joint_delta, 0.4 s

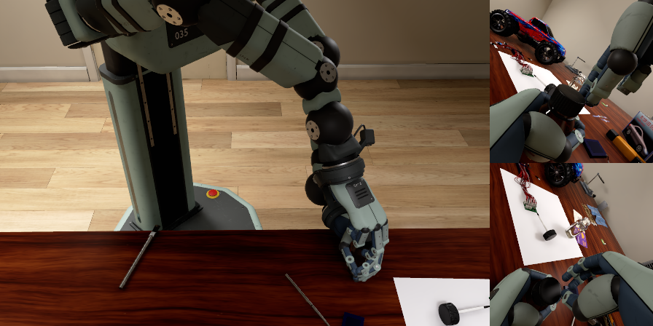R joints 116 -2 32 74 41 -1 6, 646 -105 92, 2 0 -100, 96 -28 2, 10, tips 11 37 99, 20 60 105, 4 59 105, -8 33 52. L joints 69 -5 46 43 -33 33 13, 664 -123 43, 43 -90 -9, -90 -43 -1, 0, tips 13 -32 99, 17 -38 101, 4 -35 99, -10 -37 98. Torso joints 653. Camera 844 -570 659, -54 54 -65, 71 70 -1

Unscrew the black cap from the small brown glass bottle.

R498498502504499498501546t503466504i500510500m501511501r500501503 L501496504497510496502500t503476488i498523483m501502499r500501499
